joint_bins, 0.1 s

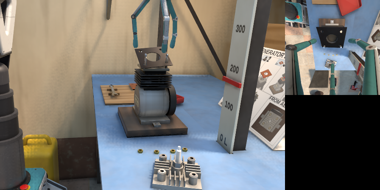R joints 106 47 -89 82 -84 100 -120, 591 -234 1036, 2 0 -100, 91 -40 1, 126, tips 0 -70 200, 60 35 200, -60 34 200. Torso joints 310. Camera 443 -1052 1121, 13 95 -29, 99 -12 5

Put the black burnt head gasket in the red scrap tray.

127 132 128 132 125 124 127 189 128 128 128 128 128 128 128 128 128 128
